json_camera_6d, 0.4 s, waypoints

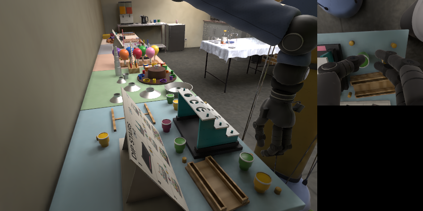R 362 138 610, 3 88 48, 12 47 -87, 20, tips 0 -22 177, 15 20 178, -15 20 178. Base. Camera 543, -3 -88 -47
{"arm": {"position": [0.362, 0.138, 0.610], "rotation": [0.993, -0.082, 0.090, 0.119, 0.470, -0.874], "gripper": 0.020, "thumb": [0.000, -0.022, 0.177], "index": [0.015, 0.020, 0.178], "middle": [-0.015, 0.020, 0.178]}, "base": [0.000, 0.000, 0.000]}

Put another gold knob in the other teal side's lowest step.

{"arm": {"position": [0.387, 0.208, 0.563], "rotation": [0.998, -0.050, 0.049, 0.067, 0.471, -0.879], "gripper": 0.019, "thumb": [0.000, -0.022, 0.176], "index": [0.015, 0.020, 0.178], "middle": [-0.015, 0.020, 0.178]}, "base": [0.000, 0.000, 0.000]}
